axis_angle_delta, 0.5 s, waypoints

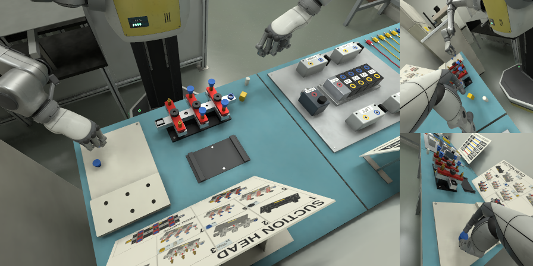R 521 -245 49, 0 0 -100, 57 82 0, 6, tips 16 35 133, 17 67 135, 7 47 70, -11 45 62. L 393 353 152, 0 0 -100, -18 98 0, 28, tips 15 -20 122, 16 -82 123, 7 -47 80, -11 -43 71. Base. Camera 911 -21 642, -50 13 -86, 25 97 0

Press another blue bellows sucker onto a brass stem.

right position: 1.0 10.1 4.4; rotation: -0.74 0.60 0.31 0.2; gripper: 0.0; thumb: 0.1 1.7 -0.5; index: 0.2 -1.7 -0.6; middle: 0.0 0.2 -0.2; ring: 0.0 0.2 -0.1
left position: 0.0 0.1 0.0; gripper: 2.8; thumb: 0.0 0.1 0.0; index: 0.0 0.0 0.0; middle: 0.0 0.0 0.0; ring: 0.0 0.0 0.0
base: 0.0 0.0 0.0
